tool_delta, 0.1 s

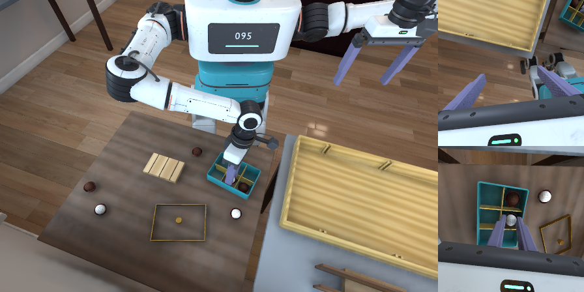R 57 691 330, -11 97 -21, -46 -23 -85, 26. L 414 426 512, 0 100 0, -100 0 -4, 128. Base. Camera 735, 2 84 55, 100 -2 0

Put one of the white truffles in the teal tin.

R500500505516500500499 L500500500
